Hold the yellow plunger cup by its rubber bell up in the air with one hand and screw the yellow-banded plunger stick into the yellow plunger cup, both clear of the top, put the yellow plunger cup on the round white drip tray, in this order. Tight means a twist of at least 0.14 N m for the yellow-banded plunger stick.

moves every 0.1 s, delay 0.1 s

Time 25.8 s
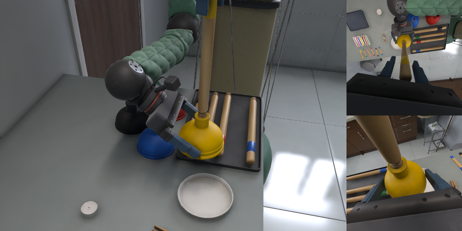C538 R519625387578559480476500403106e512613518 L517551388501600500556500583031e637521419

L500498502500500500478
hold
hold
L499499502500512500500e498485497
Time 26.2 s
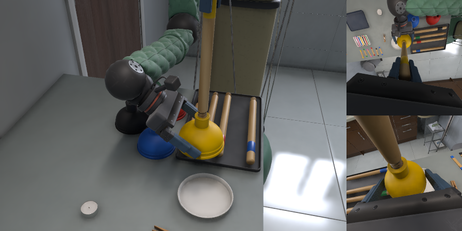C538 R519625387578559481476500403106e512613518 L517550388500600499556500583021e637521419

L499499502500533500500e501476496
L500498501500549500500
L500499502500554500500
L499499502500553499500e494495499
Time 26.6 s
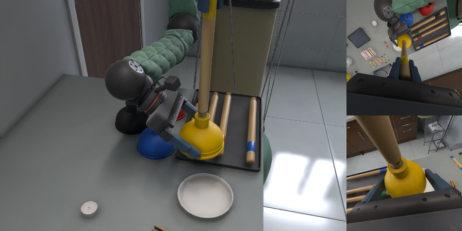C538 R519625387578559481476500403106e512614518 L517551388500600500586500552021e639514418

L499499501500554500500
L499499501500554500500
L499499502500554500500e495495499
L499499502500554500500
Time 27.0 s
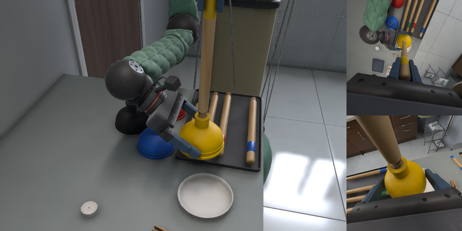C538 R519625387578560481476500403106e512614518 L518551388500600500597500476021e639512417

L499498502500553500500
L499499502500554500500e496499500
L499499502500553500500
L499499502500554501500e495496499
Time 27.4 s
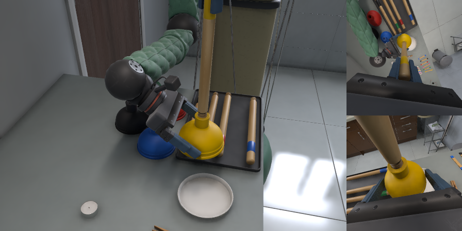C538 R519625387578559481476500403106e512614518 L517551388501600500550499413021e639509417

L499499502501554501500
L499498502501555501500
L499498502501554500500
L499499502501554500500e496499500
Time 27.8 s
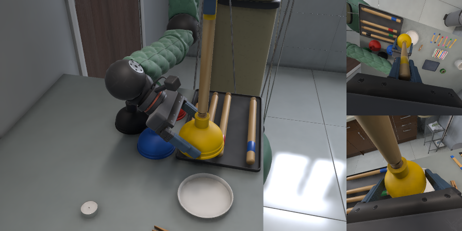C538 R519625387578560481476500403106e512614518 L517551388500600499472499404021e640507417

L499499502501554501500
L499499502501554500500
L499499503501554500500e495501500
L499499502501554500500
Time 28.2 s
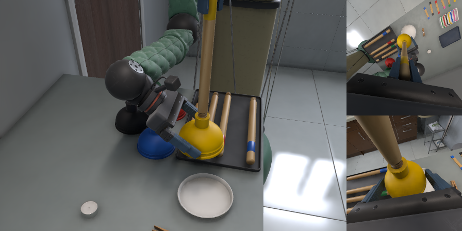C538 R519625387578559481476500403106e512614518 L517551388500600499412500453021e640506417

L500499502501555500500
L499499502501554500500e495501500
L499499502501553500500
L499498502501553500500
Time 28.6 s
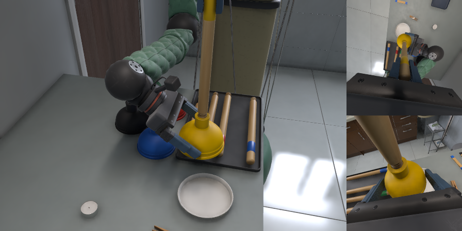C538 R519625387578559481476500403106e512613518 L517551388500600499409501540021e640504417

L500499502501553500500e493499499
L500498502501541500500
L500498502501520500500
hold
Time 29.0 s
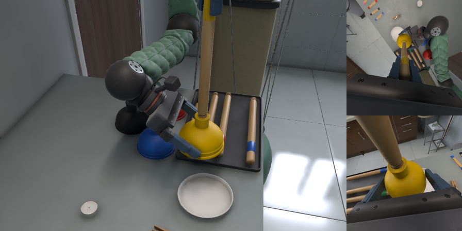C538 R519625387578559481476500403106e512614518 L517552388500600499450501587021e641503417

L499499502501501500500
hold
hold
L499498502501500500516
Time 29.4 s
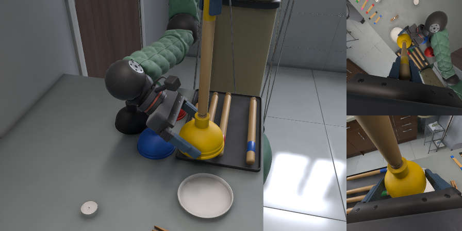C538 R519625387578559481476500403106e512614518 L517552388500600499454501589021e641503417

hold
hold
hold
L500499502500488500500
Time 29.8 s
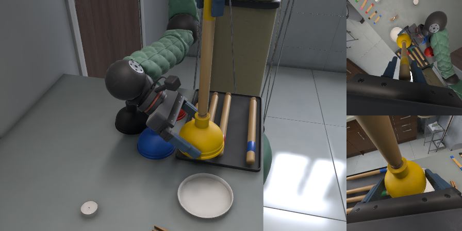C538 R519625387578559480476500403106e512614518 L517551388500600500455500589037e640503417

L500499502500467500500
L499498502500453500500e494505500
L499498502500448500500
L499498502500447500500
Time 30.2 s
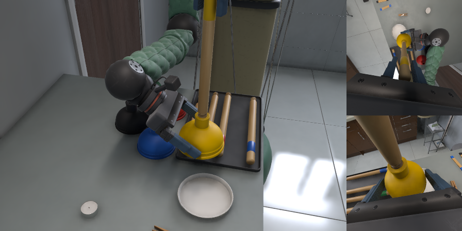C538 R519625387578559480476500403106e512614518 L517551388500600500417500556037e641504417

L499499502500447500500e494505500
L499498501500447499500
L500498501500447499500
L500499502500448500500
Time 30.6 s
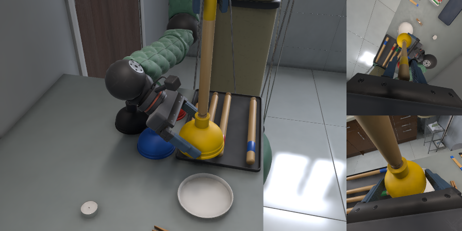C538 R519625387578559480476500403106e512614518 L517551388500600500402500479037e640505417

L499499502499448500500e494505500
L499498502500447500500
L499498502500447500500
L499499502500447500500
